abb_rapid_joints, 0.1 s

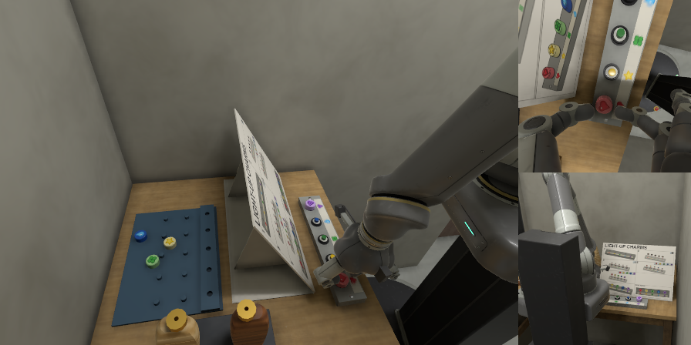R joints -53 30 -29 143 32 14 147, 362 103 867, 6 -11 -99, -93 -38 -1, 30, tips 0 -28 157, 30 113 166, 0 25 159, -30 114 165. Torso joints 808. Base. Camera 559 451 1451, 2 -77 -64, -100 -6 4
MoveAbsJ [-52.6,29.9,-28.8,143.4,31.9,13.8,146.6], vmax, fine, tool0;
g_MoveTo 30.1;
Set_thumb [0.0,-28.2,157.3];
Set_index [30.3,113.5,165.6];
Set_middle [0.0,25.2,159.2];
Set_ring [-30.3,114.2,165.1];
Set_torso [807.7];
Set_base [0.0,0.0,0.0];

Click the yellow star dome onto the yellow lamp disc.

MoveAbsJ [-55.6,27.6,-33.4,143.0,27.3,17.4,145.4], vmax, fine, tool0;
g_MoveTo 31.1;
Set_thumb [0.0,-28.2,157.6];
Set_index [30.3,123.3,158.2];
Set_middle [0.0,26.3,159.9];
Set_ring [-30.3,123.7,157.6];
Set_base [-0.2,0.0,0.0];
